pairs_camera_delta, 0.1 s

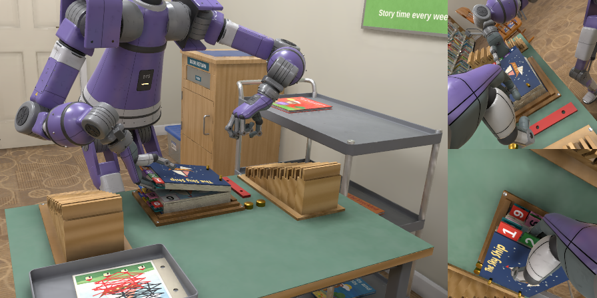R -143 65 1195, 91 16 37, -26 94 24, 31, tips 15 26 124, 21 71 126, 4 72 126, -13 72 121. L 59 -27 1328, -4 95 32, 89 -11 44, 20, tips 16 -22 106, 17 -71 108, 6 -44 75, -10 -40 66. Base. Camera 538, 4 -95 -31

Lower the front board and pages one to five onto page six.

R: position x=+1 y=+8 z=-21 rotation rx=-0.7 ry=+4.9 rz=+3.8 grip=-1 thumb thumb_x=+0 thumb_y=+0 thumb_z=+1 index index_x=+0 index_y=-1 index_z=+0 middle middle_x=+0 middle_y=-2 middle_z=+0 ring ring_x=+0 ring_y=-1 ring_z=+0 | L: position x=+0 y=+0 z=+0 thumb thumb_x=+0 thumb_y=+0 thumb_z=+0 index index_x=+0 index_y=+0 index_z=+0 middle middle_x=+0 middle_y=+0 middle_z=+0 ring ring_x=+0 ring_y=+0 ring_z=+1
